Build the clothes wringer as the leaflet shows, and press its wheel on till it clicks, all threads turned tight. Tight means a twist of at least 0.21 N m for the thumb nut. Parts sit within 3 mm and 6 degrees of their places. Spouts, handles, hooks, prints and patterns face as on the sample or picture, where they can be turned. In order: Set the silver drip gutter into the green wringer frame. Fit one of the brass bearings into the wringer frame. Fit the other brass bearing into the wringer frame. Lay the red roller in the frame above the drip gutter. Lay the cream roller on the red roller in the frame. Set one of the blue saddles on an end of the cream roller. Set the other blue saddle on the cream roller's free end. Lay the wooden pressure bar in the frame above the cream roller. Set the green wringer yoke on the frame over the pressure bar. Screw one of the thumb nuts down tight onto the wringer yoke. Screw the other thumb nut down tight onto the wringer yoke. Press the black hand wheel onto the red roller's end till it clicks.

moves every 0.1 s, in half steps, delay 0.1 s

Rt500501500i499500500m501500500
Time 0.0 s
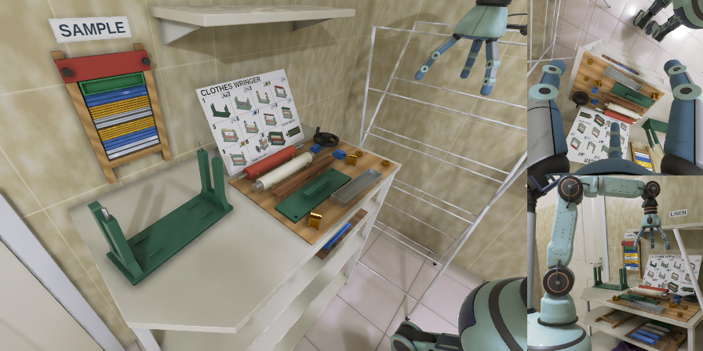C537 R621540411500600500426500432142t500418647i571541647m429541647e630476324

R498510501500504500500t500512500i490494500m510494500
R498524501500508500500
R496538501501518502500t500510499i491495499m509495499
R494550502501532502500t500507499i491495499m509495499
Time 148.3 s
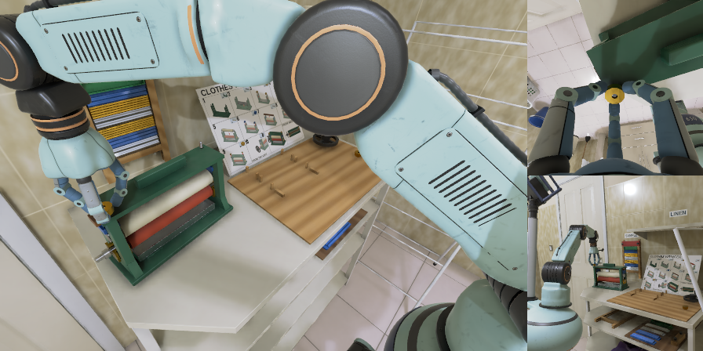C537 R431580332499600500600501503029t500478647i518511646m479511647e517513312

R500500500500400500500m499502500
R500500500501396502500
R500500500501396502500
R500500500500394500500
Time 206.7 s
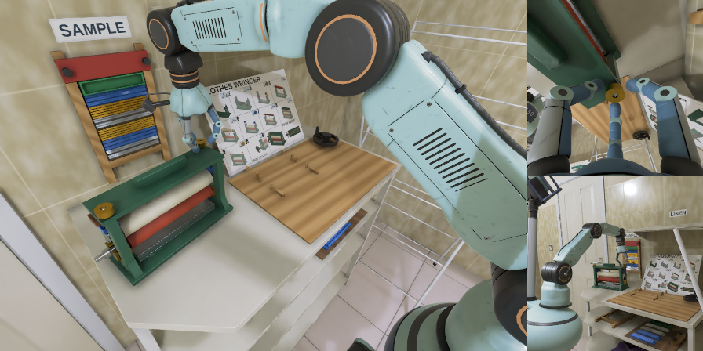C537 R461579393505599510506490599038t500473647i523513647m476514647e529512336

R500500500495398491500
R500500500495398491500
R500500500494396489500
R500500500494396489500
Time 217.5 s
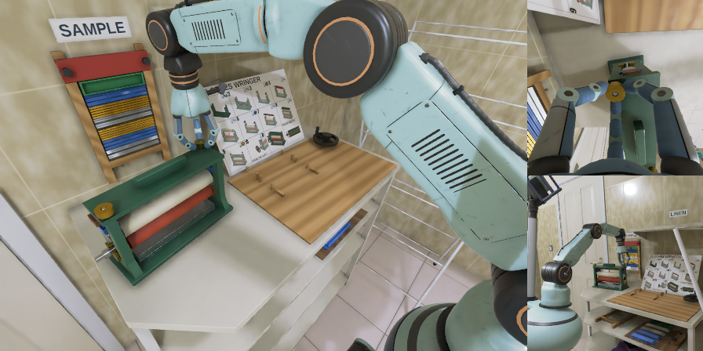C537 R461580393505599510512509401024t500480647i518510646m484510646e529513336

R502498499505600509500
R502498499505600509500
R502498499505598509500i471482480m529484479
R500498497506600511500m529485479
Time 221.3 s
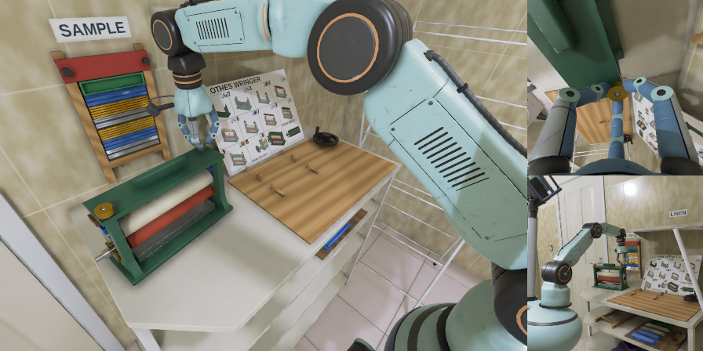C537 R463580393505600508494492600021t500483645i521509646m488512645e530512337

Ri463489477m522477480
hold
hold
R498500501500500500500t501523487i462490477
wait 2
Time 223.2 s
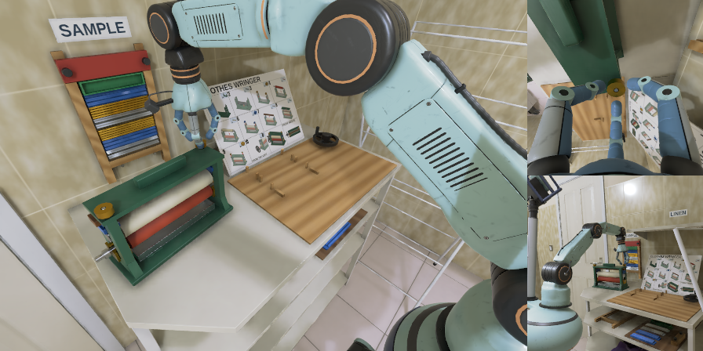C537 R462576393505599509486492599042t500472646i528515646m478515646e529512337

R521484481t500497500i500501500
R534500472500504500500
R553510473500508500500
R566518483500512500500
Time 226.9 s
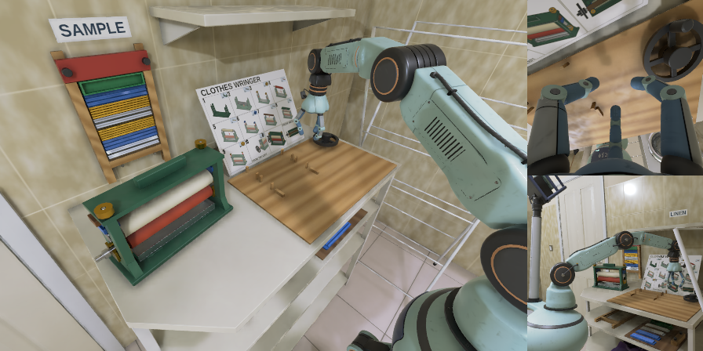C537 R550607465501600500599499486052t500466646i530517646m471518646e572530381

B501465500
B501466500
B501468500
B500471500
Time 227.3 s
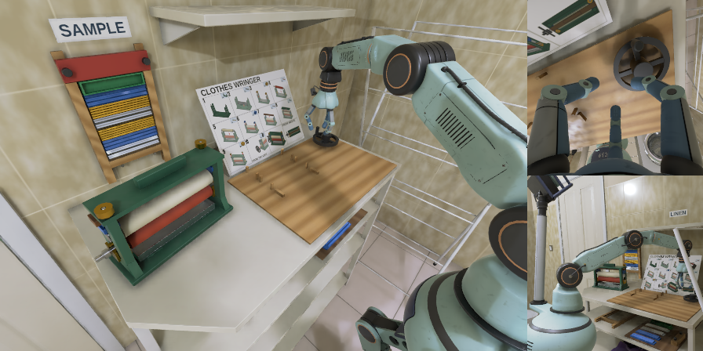C537 R561607476500600500599500486052t500466646i530517646m471518646e583530392

B500474500
B500479500
B501485500
B501491500
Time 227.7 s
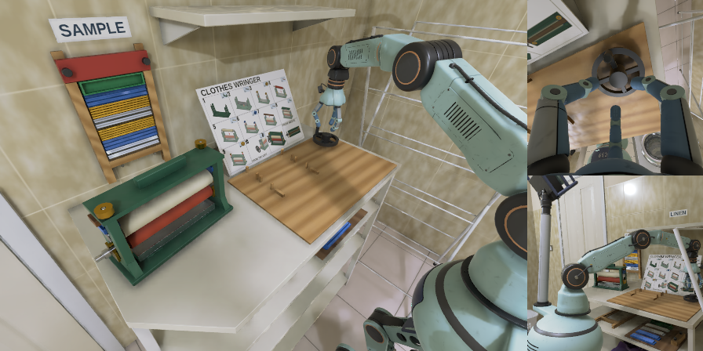C537 R569607483500600500599500486052t500466646i530517646m471518646e591530400

hold
hold
R499514496 B500500500
R499532496
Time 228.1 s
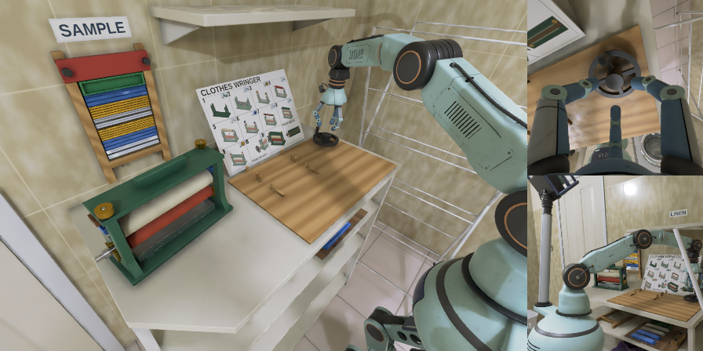C537 R570607484500600500599500486052t500466646i530517646m471518646e593530401

R500542497
R500544497
R499538498
R500530500
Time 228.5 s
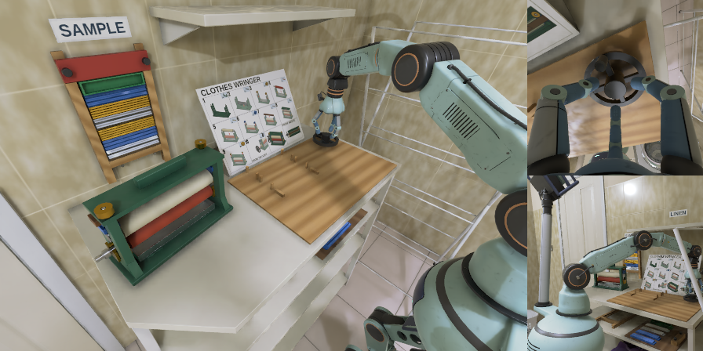C537 R570616483501600500599499486052t500466646i530517646m471518646e592532402

R500516500
hold
hold
R500500500
Rt500504500i496498500m503497500
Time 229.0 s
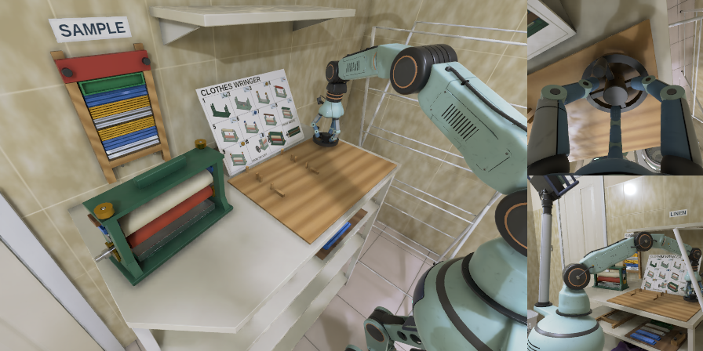C537 R570619483500600500599500486052t500466646i530517646m471518646e592533403

hold
Ri496498500
Rt500504500i496498500m503498500
Rt500504501i496498501m503498501
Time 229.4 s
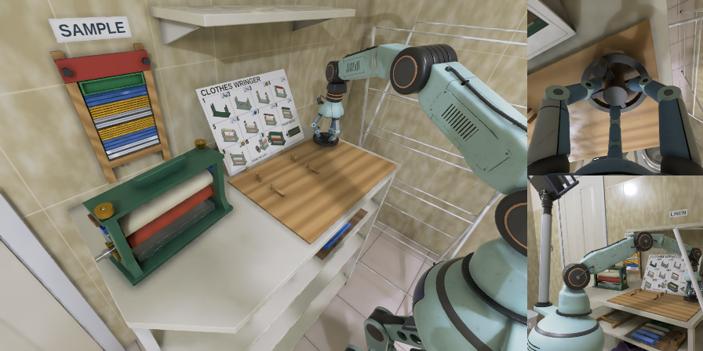C537 R570619484500600500599500486044t500470646i526515646m474515646e592533403

Rm503498501
Rt500504500i496497500m504498500
Rt500505500i495497500m505497500
Rt500505500i494497500m505497500
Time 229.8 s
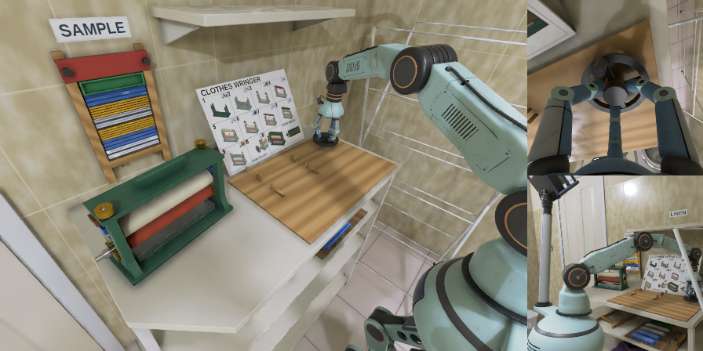C537 R570619484500600500599500486035t500474647i522513647m478513647e592533403

Rt500500499i499500499m502499500
Rt500511495i485491492m514492493
Rt500522489i472484482m526485483
Rt500526487i468481478m530483479
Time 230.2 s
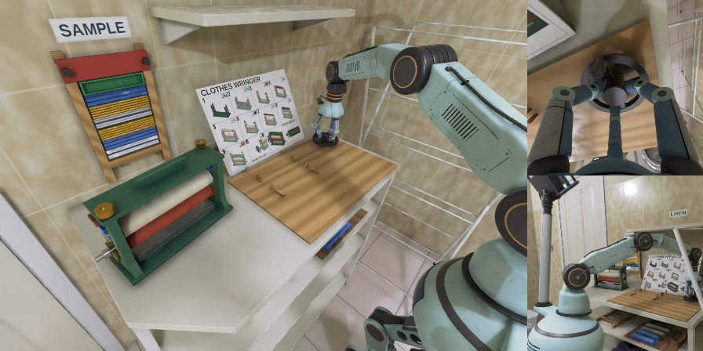C537 R570619484500600500599500486030t500476646i520512647m480511646e592533403

Rt500521490i474485484m525486485
hold
hold
R500486500
R500470500
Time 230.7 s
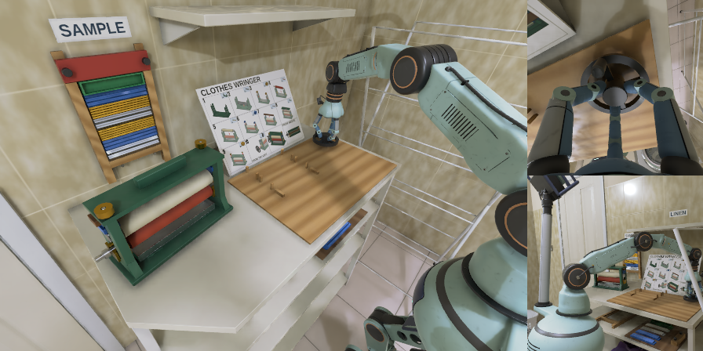C537 R570619484501600500599500486029t500477646i520511646m481511646e592533403

R500462500501498502500
R500462497502494499500t500522490i473484483m526485484
R498466494505482496500t500525487i470482479m529483480
R494474489507466492500t500527485i467480476m532482477
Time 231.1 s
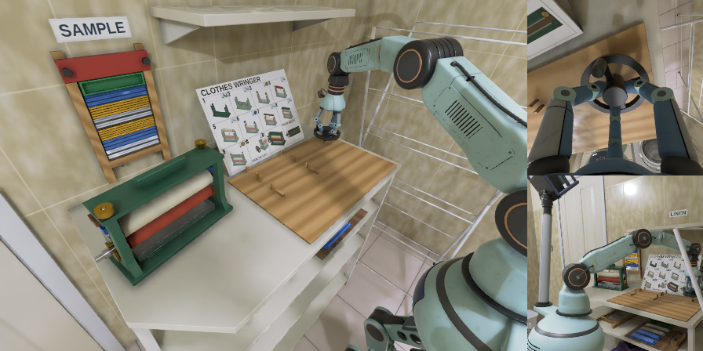C537 R570611483501600501600499490029t500477646i520511646m481511646e593530401

R492482483510452487500t500528484i465479474m533481476
R490488478513442484500
R487490472511436481500
R487494467509436480500
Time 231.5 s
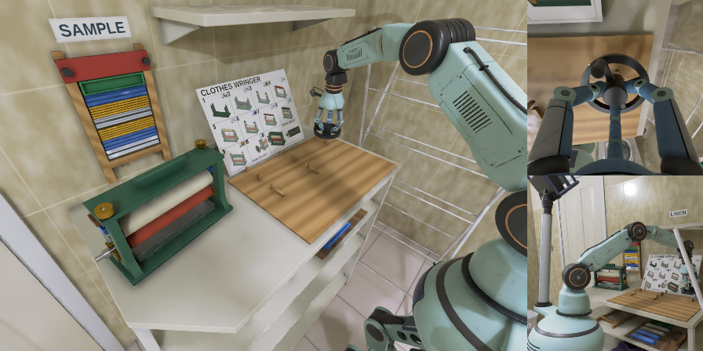C537 R568608480508599511596489527029t500478646i519511646m481511646e590520395

R487498464508436478500
R484498461507438474500
R481498457506438472500
R481498454503440472500
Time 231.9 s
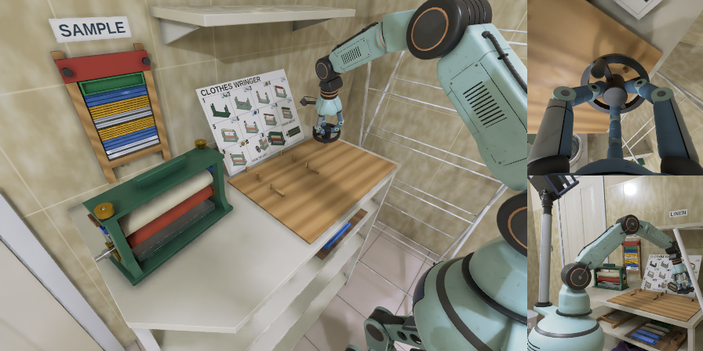C537 R565607472518596523568471567029t500478646i519511646m481511646e586511387

R481498451501440469500
R479500448501442466500
R475500443500442464500
R475498440497442464500
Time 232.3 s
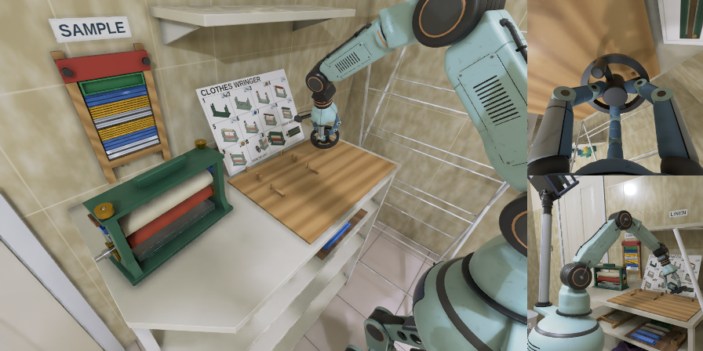C537 R561607461527590535524459588029t500478646i519511646m481511646e582504378

R477500439496446463500
R476500438496448460500
R472500436493448457500
R473500434491448456500
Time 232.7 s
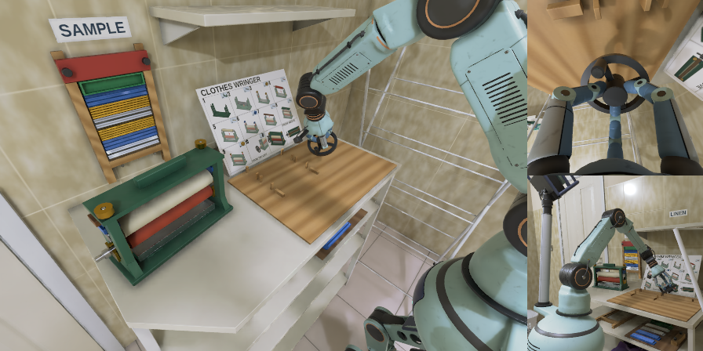C537 R555607448536582545473462589029t500478646i519511646m481511646e577500369

R473500434491450456500
R473500432491452453500
R472502433490456452500
R472502433487456449500
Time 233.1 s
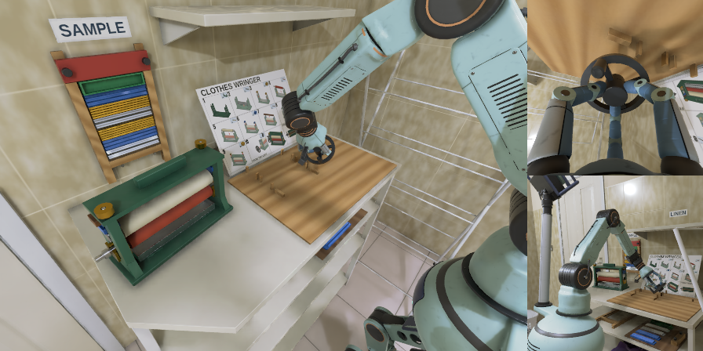C537 R549606434543571555433485572029t500478646i519511646m481511646e571499362

R473502434486458450500
R475502433484460448500
R473502434485462446500
R473502437485464446500
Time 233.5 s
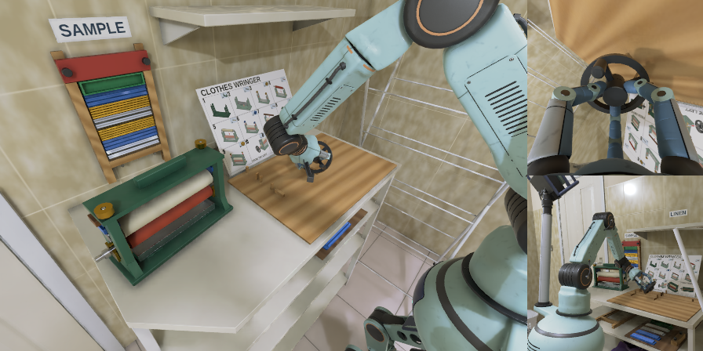C537 R544606420550560563414522547029t500478646i519511646m481511646e564501356

R474502439483466444500
R477504439482470443500
R477504442482472443500
R477504446481472441500
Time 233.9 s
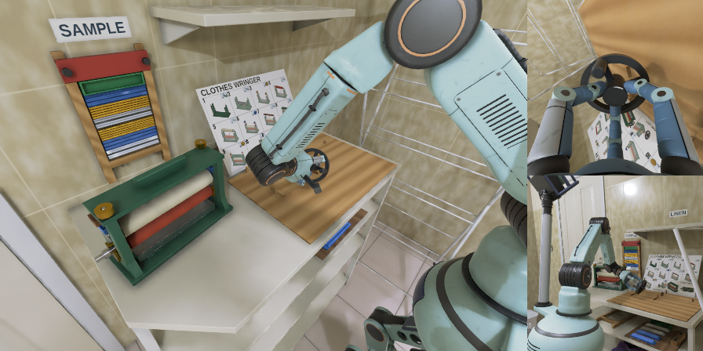C537 R538607406555546570424562520029t500478646i519512646m481511646e554507349

R480504449480474439500
R481504454480478439500
R483504457480480439500
R484506461480482439500
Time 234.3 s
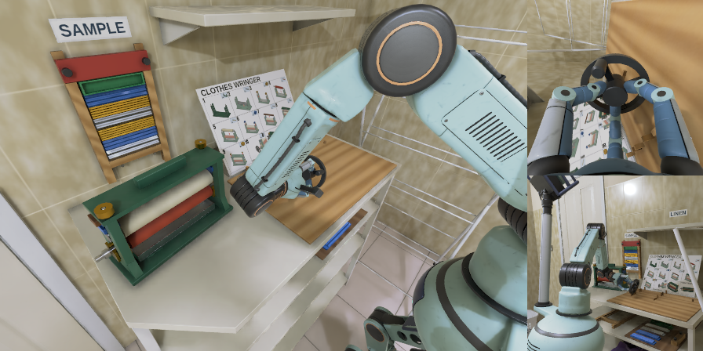C537 R534607396559531575458591496029t500478646i519512646m481511646e546514343

R485506466478484438500
R488506469477488436500
R487506472477490436500
R490508475478492438500
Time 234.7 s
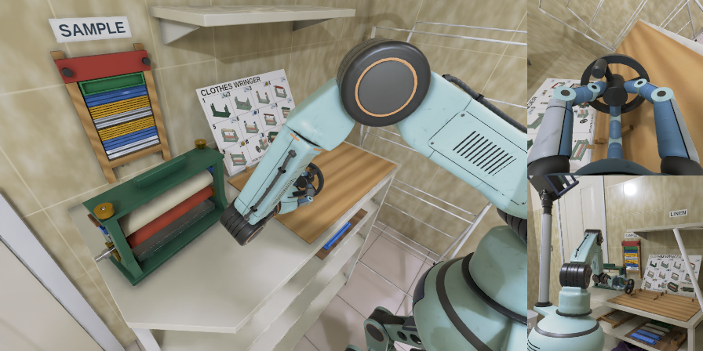C537 R531608388561515578505597477029t500478646i519512646m481511646e539523338

R494508479479494442500
R495508484482496448500
R496508488487498462500
R495506491493500475500
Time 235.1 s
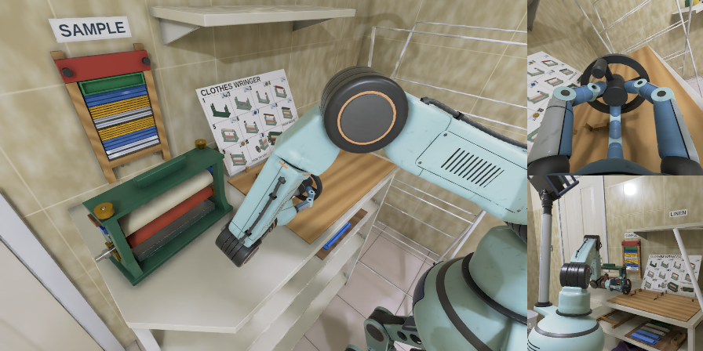C537 R529609384561502579544583465029t500478646i519512646m481511646e534531335

hold
R500500500499500496500
hold
R500500500t500527485i466478474m533480475
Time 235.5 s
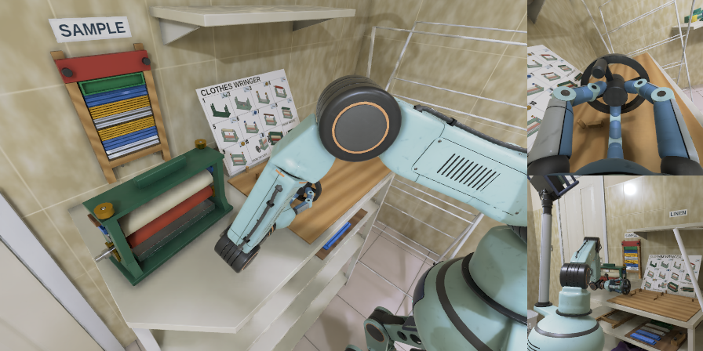C537 R529609384561498579551578463029t500478646i519512646m481511646e533534335

hold
B500501500
B500503500
B500506500
B500509500
B500512500
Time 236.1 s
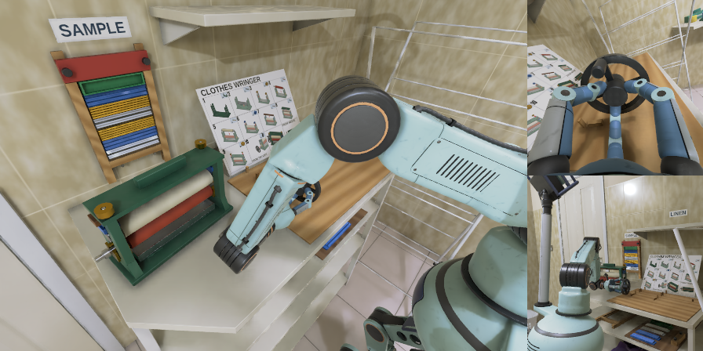C537 R528609383561498579550578463029t500478646i519511646m481511646e532534334

B500514500
B499516500
B499518500
B500520500
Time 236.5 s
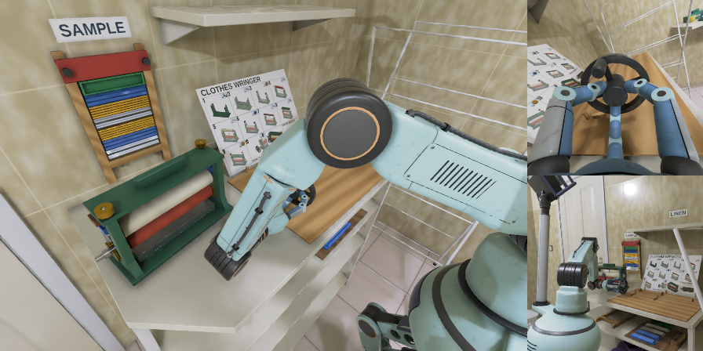C537 R523610379561498579550578463029t500478646i519511646m481511646e528534330

B500522500
B500524500
B499527499
B499529499
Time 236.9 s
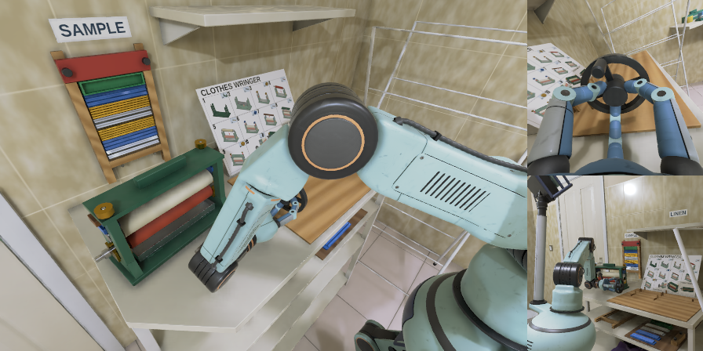C537 R517610372561498579550578463029t500478646i519511646m481511646e521534323

B499530500
B500532500
B500533500
B500534500
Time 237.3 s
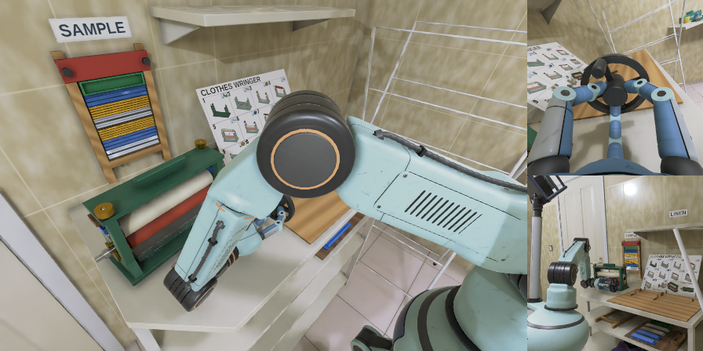C537 R507609363561498579550578463029t500478646i519511646m481511646e511534314

B499536500
B499537500
B499538500
B499539499
